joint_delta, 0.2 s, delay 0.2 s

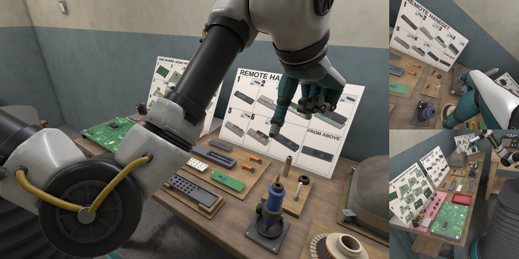R joints 43 38 99 38 -99 5, 555 -427 289, 0 0 -100, 100 0 0, 72, tips 15 -12 123, 15 106 124, 6 44 74, -10 40 66, -21 39 59. Torso joints 299. Base. Camera 195 -596 465, 53 70 -48, 80 -60 0

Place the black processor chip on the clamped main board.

R500501500501501500499t500500500i500500500m500500500r500500500l501500500 B477539623
